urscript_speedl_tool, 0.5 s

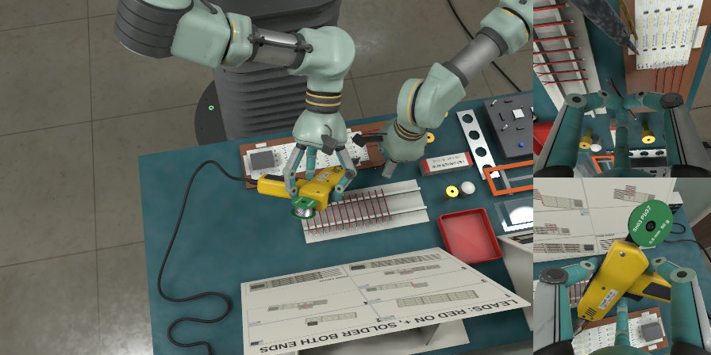R 72 777 299, -7 72 -69, -90 26 36, 63, tips 0 -42 146, 33 19 146, -34 20 146. L 254 912 414, 0 100 -1, -57 0 82, 0, tips 0 9 132, 6 -4 132, -6 -4 132. Base. Camera 951, -2 92 38, 100 2 0

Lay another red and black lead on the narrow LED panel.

speedl(in_tool([0.000, 0.000, 0.000, 0.00, 0.00, 0.00]), a=5) # right
rq_move(168) # right
set_thumb([0.000, 0.000, 0.000]) # right
set_index([0.000, 0.000, 0.000]) # right
set_middle([0.000, 0.000, 0.000]) # right
speedl(in_tool([-0.023, 0.061, 0.041, 0.01, 0.00, 0.63]), a=5) # left
rq_move(255) # left
set_thumb([0.000, 0.000, 0.000]) # left
set_index([0.000, 0.000, 0.000]) # left
set_middle([0.000, 0.000, 0.000]) # left
set_base([0.000, 0.000, 0.000])
